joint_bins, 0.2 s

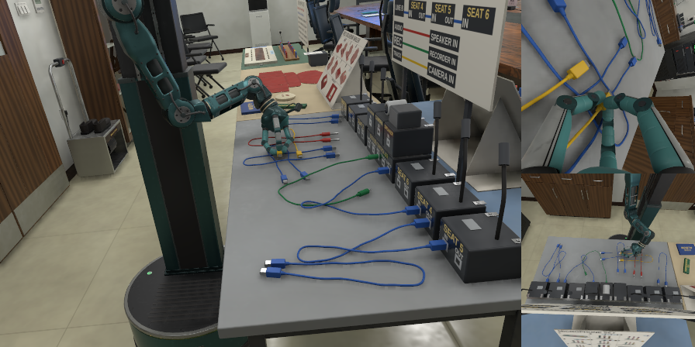R joints -118 11 92 -39 -80 156, 71 391 32, 81 6 -59, 35 -84 41, 4, tips 0 -14 152, 1 0 144, -14 8 152. Torso joints 648. Base. Camera 1254 387 508, -90 -5 -43, -1 99 -10

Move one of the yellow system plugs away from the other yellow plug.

126 121 146 122 112 128 0 128 123 132 134 131 133 122 132 134 128 128 128 128
